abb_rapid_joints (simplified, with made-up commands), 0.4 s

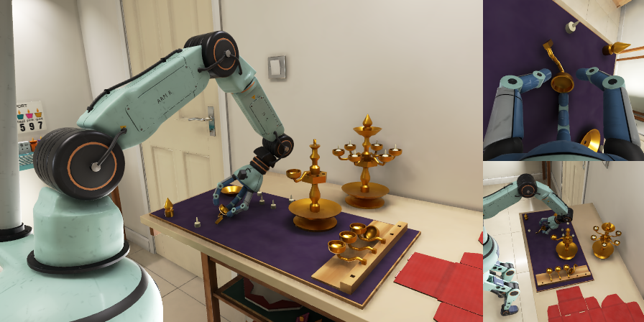R joints 6 47 87 24 77 -94, 401 49 33, -53 44 -72, 36 89 28, 45, tips 0 -31 147, 27 15 147, -26 15 146. Torso joints 245. Base. Camera -299 -571 418, 76 60 -25, 60 -79 -6
MoveAbsJ [6.1,46.6,86.9,23.8,77.2,-94.5], v10, fine, tool0;
g_MoveTo 45.1;
Set_thumb [0.0,-30.5,146.5];
Set_index [27.0,15.5,146.5];
Set_middle [-26.0,15.3,145.9];
Set_torso [245.0];
Set_base [0.0,0.0,0.0];

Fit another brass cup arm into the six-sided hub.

g_MoveTo 26.4;
Set_thumb [0.0,-20.5,144.1];
Set_index [15.2,8.5,143.1];
Set_middle [-15.4,8.8,142.9];
Set_base [0.1,0.0,0.0];
